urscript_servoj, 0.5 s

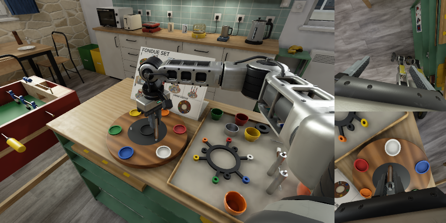R joints 81 47 -85 87 -96 88 -152, 498 -259 119, 0 -1 -100, -20 98 0, 17. L joints 117 78 -94 121 -73 106 -135, 330 330 287, 0 0 -100, 0 -100 0, 110. Torso joints 439. Base. Head -34 37. Camera 112 -49 506, 66 -45 -61, -56 -83 0
servoj([1.4136, 0.8249, -1.4887, 1.5220, -1.6791, 1.5358, -2.6478]) # right
rq_move(215) # right
servoj([2.0423, 1.3670, -1.6361, 2.1095, -1.2780, 1.8580, -2.3576]) # left
rq_move(0) # left
set_torso([0.439])
set_base([0.000, 0.000, 0.0000])
set_head([-0.5990, 0.6507])

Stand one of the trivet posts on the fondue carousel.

servoj([1.3925, 0.8236, -1.4960, 1.5171, -1.6926, 1.5115, -2.6498]) # right
rq_move(252) # right
set_base([0.000, 0.000, -0.0004])
